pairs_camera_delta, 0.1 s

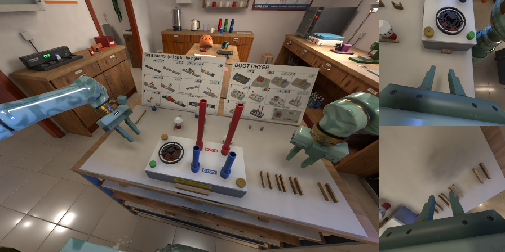R 373 119 437, -2 72 69, 77 45 -45, 34. L -224 39 510, 50 75 43, -38 64 -67, 32. Base. Camera 494, 0 -72 -70

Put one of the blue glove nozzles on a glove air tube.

R: position x=+1 y=+1 z=+0 | L: position x=+1 y=+0 z=-1 rotation rx=+0.1 ry=+0.0 rz=+0.0 | base forward=+2 left=+7 turn_left=-1.3
